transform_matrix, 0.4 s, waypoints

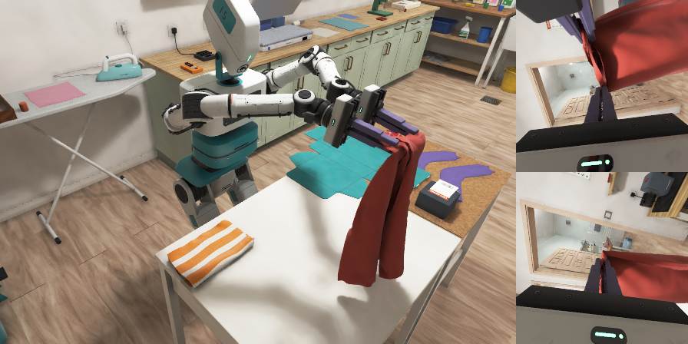R 786 -120 646, 99 9 -11, -10 -9 -99, 9. L 785 5 633, 99 -9 -10, -10 0 -99, 3. Base. Camera 1058 -896 1099, -55 60 -59, 72 69 3
right matrix: 0.098 -0.103 0.990 0.786 -0.992 -0.087 0.089 -0.120 0.077 -0.991 -0.111 0.646; gripper: 0.009
left matrix: -0.089 -0.101 0.991 0.785 -0.996 0.000 -0.089 0.005 0.009 -0.995 -0.101 0.633; gripper: 0.003
base: 0.000 0.000 0.000

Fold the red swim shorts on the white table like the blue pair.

right matrix: 0.096 -0.067 0.993 0.794 -0.992 -0.086 0.090 -0.122 0.080 -0.994 -0.074 0.640; gripper: 0.005
left matrix: -0.089 -0.077 0.993 0.793 -0.996 0.003 -0.089 0.004 0.004 -0.997 -0.077 0.625; gripper: 0.000
